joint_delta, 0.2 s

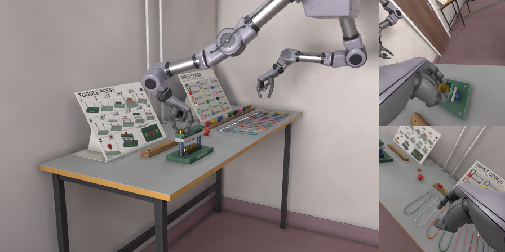R joints -23 22 119 31 -58 -5, 352 -298 182, -4 13 -99, 96 26 0, 13, tips 15 27 125, 22 67 126, 5 43 74, -11 40 66, -27 38 59. L joints 40 12 32 30 -104 -146, 463 347 127, 0 0 -100, 70 71 0, 20, tips 15 -29 124, 22 -64 124, 5 -64 125, -12 -43 56, -28 -40 51. Torso joints 674. Base. Camera -314 1648 496, 48 -85 -23, -87 -49 0

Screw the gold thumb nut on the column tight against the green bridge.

R499501500500500500499t500500500i500500500m500500500r500500500l500500500 L462515573560498593501t500501500i500499500m500499500r500500500l500500500 B500500500
